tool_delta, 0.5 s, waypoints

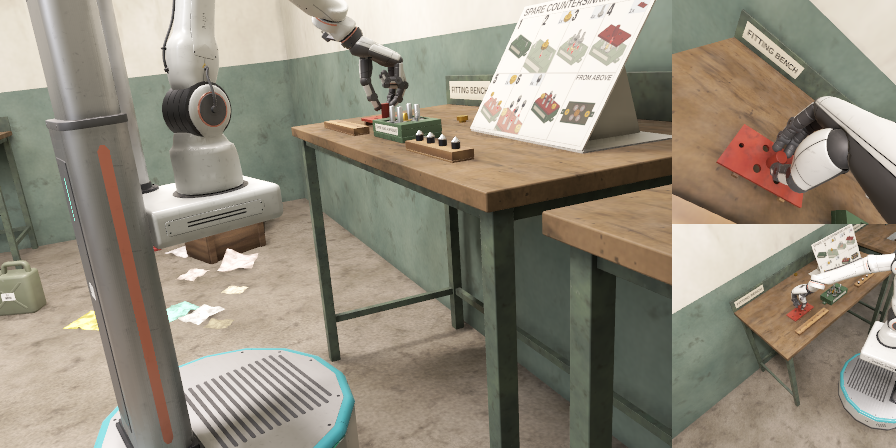R 125 133 1665, 3 100 1, 95 -3 30, 18, tips 21 45 177, 34 84 179, 9 85 178, -14 57 94, -30 56 84. Base. Camera 1058, -3 28 96, 99 11 0

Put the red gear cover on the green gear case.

R500500500500500500482t501513496i498491497m500495498r500500496l501501496 B500500500
